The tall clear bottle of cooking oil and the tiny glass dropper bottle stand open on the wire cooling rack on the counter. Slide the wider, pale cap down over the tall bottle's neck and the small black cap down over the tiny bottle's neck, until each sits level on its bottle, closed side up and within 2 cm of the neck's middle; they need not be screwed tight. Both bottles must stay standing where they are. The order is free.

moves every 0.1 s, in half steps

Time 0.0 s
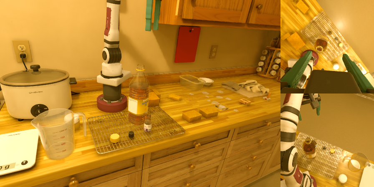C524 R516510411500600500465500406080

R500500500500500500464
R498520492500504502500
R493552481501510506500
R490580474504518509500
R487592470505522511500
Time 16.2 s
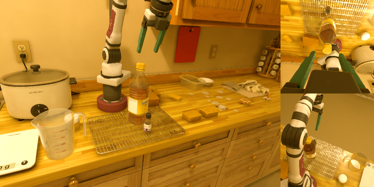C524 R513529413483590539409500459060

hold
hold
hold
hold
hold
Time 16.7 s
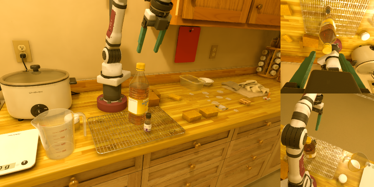C524 R513529413483590539409500459060

done
